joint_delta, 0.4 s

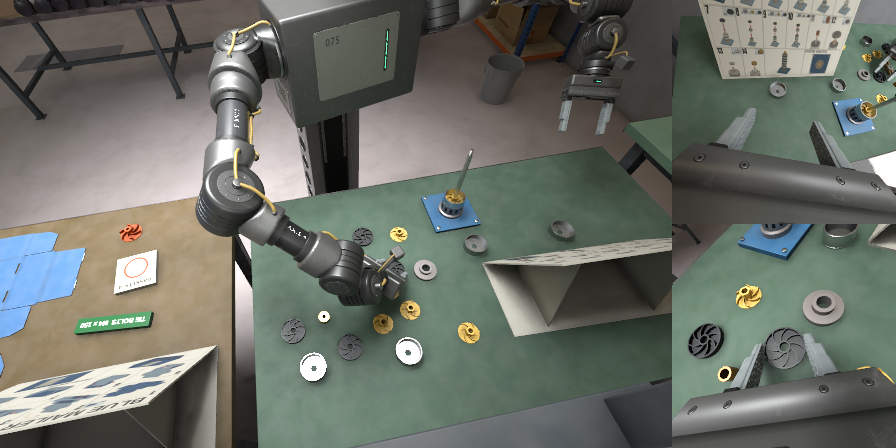R joints 85 24 -119 78 -33 41 -142, 518 -89 17, -33 62 -71, 88 47 0, 54. L joints 116 95 -108 120 -53 8 -96, 459 464 215, 58 -40 -71, -57 -82 0, 76. Torso joints 675. Base. Camera 845 -352 790, -55 20 -81, 41 91 -5

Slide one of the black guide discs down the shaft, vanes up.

R554527547594474463579491 L500500500499500500499500 B500500500
